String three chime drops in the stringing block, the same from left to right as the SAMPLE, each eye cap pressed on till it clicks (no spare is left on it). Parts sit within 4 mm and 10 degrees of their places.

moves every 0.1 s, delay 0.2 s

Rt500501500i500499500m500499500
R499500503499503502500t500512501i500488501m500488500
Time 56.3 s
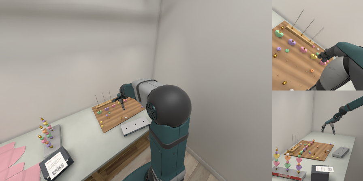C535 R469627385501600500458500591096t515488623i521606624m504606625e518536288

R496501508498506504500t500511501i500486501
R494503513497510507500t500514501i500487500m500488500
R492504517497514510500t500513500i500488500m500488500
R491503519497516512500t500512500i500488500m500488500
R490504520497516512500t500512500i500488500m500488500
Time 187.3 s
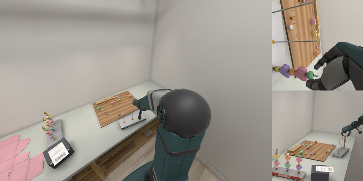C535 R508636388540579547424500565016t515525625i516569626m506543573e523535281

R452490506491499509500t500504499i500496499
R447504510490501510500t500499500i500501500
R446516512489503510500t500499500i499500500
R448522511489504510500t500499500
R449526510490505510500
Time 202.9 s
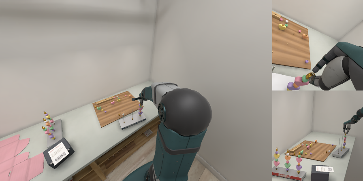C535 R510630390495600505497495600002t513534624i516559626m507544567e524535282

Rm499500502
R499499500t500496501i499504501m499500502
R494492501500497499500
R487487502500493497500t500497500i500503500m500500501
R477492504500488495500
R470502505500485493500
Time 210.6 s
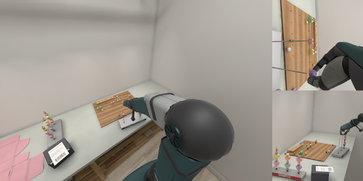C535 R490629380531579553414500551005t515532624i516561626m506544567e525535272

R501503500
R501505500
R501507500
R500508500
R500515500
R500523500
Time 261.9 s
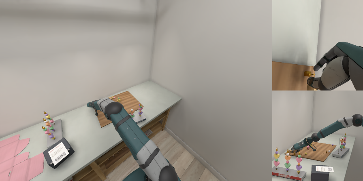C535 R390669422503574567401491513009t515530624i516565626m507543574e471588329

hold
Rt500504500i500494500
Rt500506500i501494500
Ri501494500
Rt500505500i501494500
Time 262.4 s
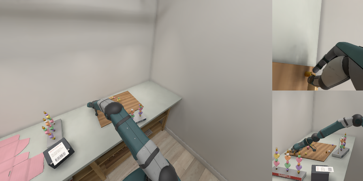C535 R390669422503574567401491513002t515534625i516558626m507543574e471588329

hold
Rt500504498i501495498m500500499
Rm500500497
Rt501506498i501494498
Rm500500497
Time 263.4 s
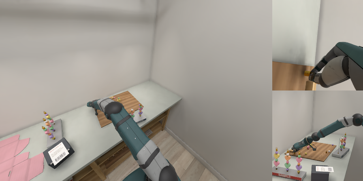C535 R390666422503574567401491513000t516539624i517553626m507543569e471587329

R548479480500503500500
R552481480499504500500
R553482480499504500500
R553482480499504499500t500506498i501493498m500500499
R553482480500505499500
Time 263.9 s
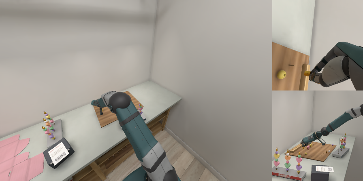C535 R407655414505574567402491517000t515539624i516553626m507544568e481566322

R553482480499505500500t500507498i501492497m500500498
R554482480499506500500m500500498
R554482480500506499500m500500498
R554482481500506499500
R553482481499506499500
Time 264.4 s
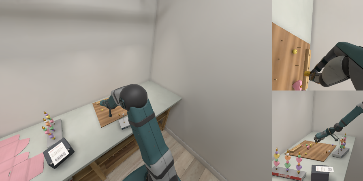C535 R436645402511574566404491526000t515539624i516552626m507544566e497549310

R553482481499507500500
R554482481500507500500
R554482480500508499500
R554482480499508499500
R554482481499509499500
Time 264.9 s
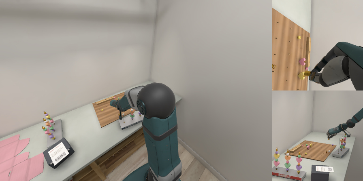C535 R462636391518574565407491536000t515540624i516552626m507544565e512539294

R552482482499509500500
R545485485500508500500
R536489488500507499500
R522494494
hold
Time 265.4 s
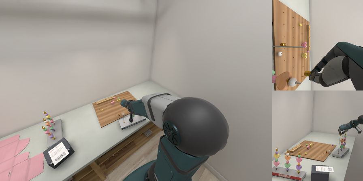C535 R486627381527574562413491549000t515540624i516552626m507544565e524535274

Rt501505499i501495499
Rt501504499m500500501
Rm500500502
Rt500504499
Rm500500502
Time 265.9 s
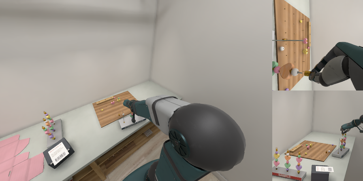C535 R490626380529574561414492551000t516539625i517553626m507544565e526535269

R500502501
R500504501
R500506500
R500507500
R500507500499501501500
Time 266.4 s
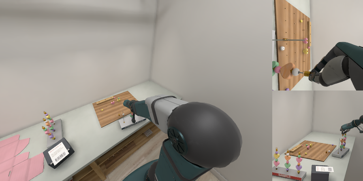C535 R490627380529574561414492551000t515539625i517552626m507544568e525535270

R500505501497502502500
R501502502493505503500
R501499502489507505500
R501498503487509507500
R500498503487511508500
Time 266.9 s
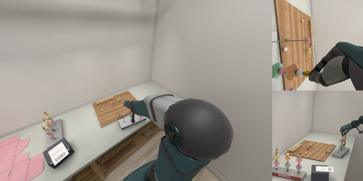C535 R490630380529579554417492555000t515539625i517552626m507544568e525535273

R501499503487512508500
R501499503488512508500
R501499503489513508500
R501499503490513508500
R501499502490514509500
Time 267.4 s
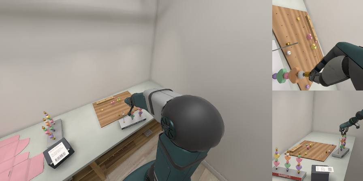C535 R490630381525592530430496572000t515539625i517552626m507544568e524535275

R501500502491514509500
R502500502492515509500
R502500502493515509500t501504499i500497499
R502500502494515509500t500501500i500499500
R502500501495515510500t500499500i500501500
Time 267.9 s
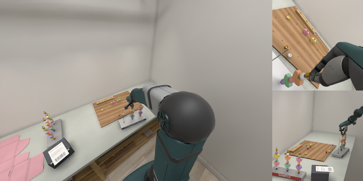C535 R491630381514599509451499587000t515539625i517552626m507544568e523535279

R502501501497516510500t500497500i500504501
R502501500498516511500t500495500i499505500
R502501500498515511500t501492499i499510499m500500503
R502500500498515511500t500494499i499508499m500499505
R502500500499515511500t500499500i499504500m500499504
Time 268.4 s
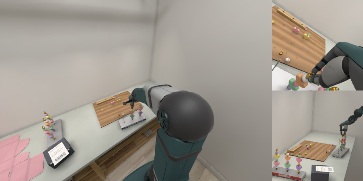C535 R491630381497600501477499597000t515535625i516556626m507544568e523535279

R503500500500515511500m500500502
R503501499501515511500t500502500i500499500m500500502
R502501499501514512500
R502501499501512510500
R502501499501509507500
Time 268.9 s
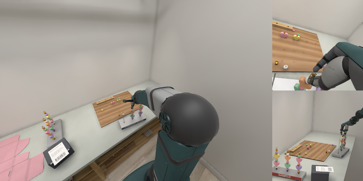C535 R491630381477597503504498600005t515532625i515561626m507543573e523535277

R501500500501505504500
hold
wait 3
R500501500t500505500i500495500
hold
Ri501495500
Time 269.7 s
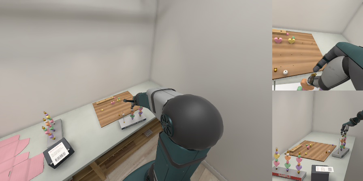C535 R491630381469595507515497599004t515533624i516561625m507543574e524535276

Rt500505500i501495500
Rt500502499i500497499
Rt500504498i500496498m500500498
Rm500500497
R500504500t501506499i501495499m500500497
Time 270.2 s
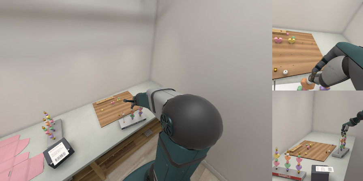C535 R491630381469595507515497599000t515537625i516556626m507543574e524535276

R500508500m500500497
R500511499t500505499m500500497
R500513499i501495498m500500497
R500513499t500506498i501494498m500500497
Rm500500497
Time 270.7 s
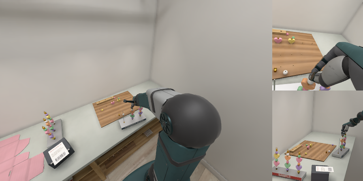C535 R491631381469595508515496599000t516539624i517553625m507543570e523535277

Rm500501498
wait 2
R501506499
R501500500
R500496501
R500492501
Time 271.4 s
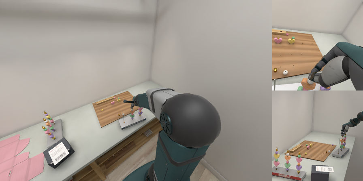C535 R491631381469595508515496599000t517539624i517553625m507544566e524535277

R500493500
Rt501507498i501493498m500500499
R500499500t501504499i500496499
Rt501505499i500495498
Rt501506498i501494497
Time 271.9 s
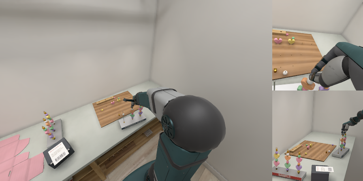C535 R491629381469595507515497599000t516540624i517553625m507544566e524535275

Rt501508497m500500499
hold
R500500500500499499500t501507498m500501498
R499500500500497497500t501506498i501493498
R499499500500493494500
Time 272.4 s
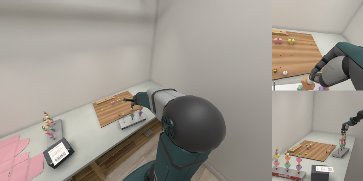C535 R491629381469595507515497599000t516540624i517553625m507544564e524535275

R498499500500490491500
R498499501500487490500
R498500501501486489500
R498500500501486489500
R497499499502485489500
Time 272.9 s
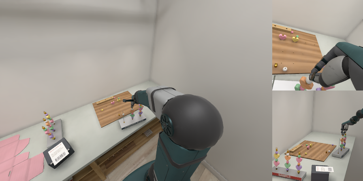C535 R491629381479598504501496600000t516540624i517553625m507545563e524535276

R497499499503485489500
R498500499503486490500
R498500499503486490500
R498500499504486490500
R498500499505485490500
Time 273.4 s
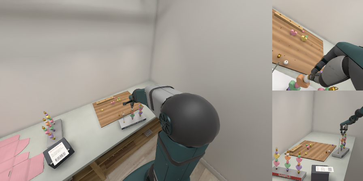C535 R491629381498600505475495597000t516540624i517553625m507545563e523535277

R498500498506486490500
R498500498506487491500
R498500499505489492500
R499500499504492494500
R499500500502496497500
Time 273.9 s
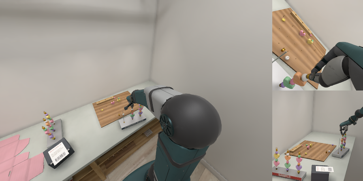C535 R490629381512598514453493588000t516540624i517553625m507545563e523535276

hold
R500500500
Rt502507498
hold
hold
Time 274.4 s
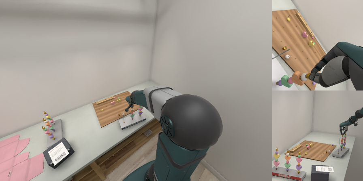C535 R490629381517597519444493582000t516540624i517553625m507545563e523535276

hold
R500503500
R500507500t501505498i500495498
Rt500502499i500498499
Rt500499500i500501500
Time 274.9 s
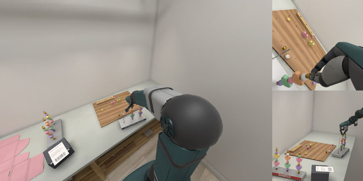C535 R490629381517597519444493582000t516540624i517553625m507545563e523535276

Rt500497500i500503500
Rt500495500i500505500
Rt500489500i499511500m500498503
Rm500499504
Rt500495500i499506500m500499507
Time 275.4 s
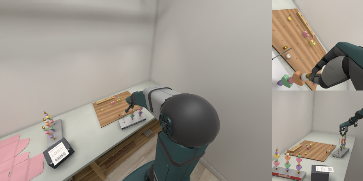C535 R490631381517597519444493582000t516537624i517556625m507545563e523535277

R498500500500499500500t499497500i499504500m500500504
R490497498499498500500i499502500m500498504
R480497499497497500500m499499504
R475513507494498500500
R474533516491500500500
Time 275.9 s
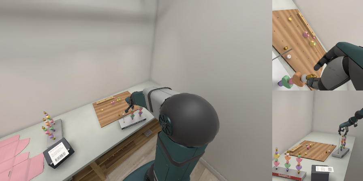C535 R489630380517597519443494582011t515528624i515566625m507543570e523535277

R475546522490501500500m500501502
R477548522491502501500
R478549520492503501500
R480549519493504501500
R485542515495503501500
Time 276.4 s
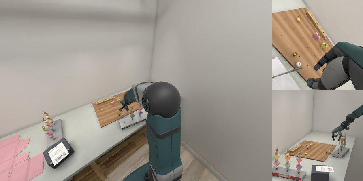C535 R477646387516599505442506582012t515527624i515567625m506543574e514539298

R491533509497502501500
R495518504
hold
R500500500500500500500
hold
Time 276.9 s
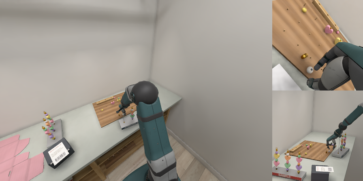C535 R470665394516599495446512583012t515527624i515567625m506543574e506549315

R500500500
hold
R499501501
R496506506
R493511510
R494515509
